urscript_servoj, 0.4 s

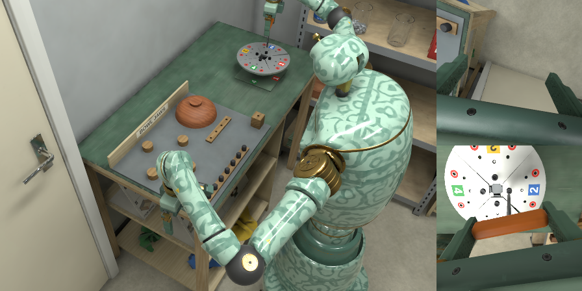R joints 108 73 -73 82 148 -148 -116, 478 -518 232, 1 -1 -100, 10 -100 1, 89. L joints 64 75 -32 113 150 -149 94, 422 420 169, -1 0 -100, -1 100 0, 110. Torso joints 248. Base. Camera 74 994 1178, 26 -63 -74, -92 -40 2
servoj([1.8926, 1.2744, -1.2798, 1.4389, 2.5909, -2.5807, -2.0270]) # right
rq_move(48) # right
servoj([1.1165, 1.3104, -0.5655, 1.9668, 2.6219, -2.5945, 1.6423]) # left
rq_move(0) # left
set_torso([0.248])
set_base([0.000, 0.000, 0.0000])

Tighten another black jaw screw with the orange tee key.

servoj([1.8601, 1.2959, -1.3011, 1.4691, 2.5059, -2.4690, -1.8372]) # right
rq_move(71) # right
set_base([0.000, 0.000, 0.0001])
